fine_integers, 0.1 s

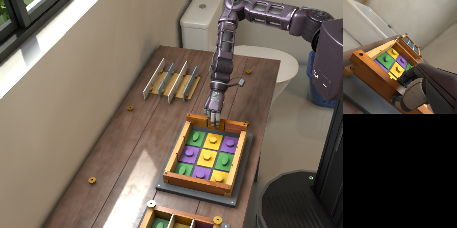R 465 -63 75, 8 11 -99, 51 85 14, 13, tips 13 26 104, 20 51 105, 5 52 105, -9 36 47, -18 35 42. Base. Camera 766 947 1076, -10 -74 -67, -98 20 -7
46450,-6262,7481,8170,29722,1968,1334,1259,2553,10405,2017,5118,10498,504,5176,10501,-885,3567,4714,-1832,3524,4242,0,0,0

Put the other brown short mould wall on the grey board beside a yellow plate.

46341,-6338,7116,8166,29717,1963,8,1458,4129,9889,1875,4342,10253,471,4548,10261,-903,3590,4711,-1801,3525,4235,0,3,0
